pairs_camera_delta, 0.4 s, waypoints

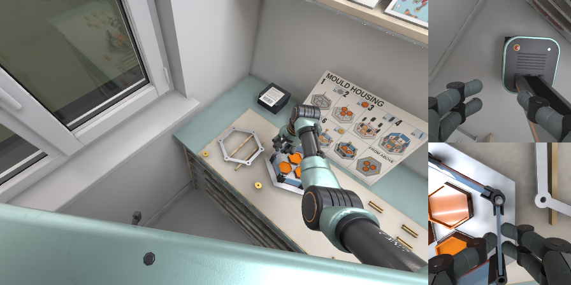R 283 27 860, -4 49 87, -66 -67 35, 2, tips 0 -11 145, 12 9 146, -12 8 147. L -225 330 641, 0 52 86, 99 13 -8, 38, tips 0 28 146, 12 -27 147, -12 -27 147. Base. Camera 826, 0 -52 -86

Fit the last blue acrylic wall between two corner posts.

R: position x=+0 y=+0 z=+0 grip=+15 thumb thumb_x=+0 thumb_y=-8 thumb_z=+0 index index_x=+0 index_y=+8 index_z=+0 middle middle_x=+0 middle_y=+9 middle_z=+0 | L: position x=+0 y=+0 z=+0 rotation rx=+0.0 ry=-0.1 rz=+0.0 thumb thumb_x=+0 thumb_y=+0 thumb_z=+0 index index_x=+0 index_y=+0 index_z=+0 middle middle_x=+0 middle_y=+0 middle_z=+0 | base forward=+0 left=+0 turn_left=+0.0
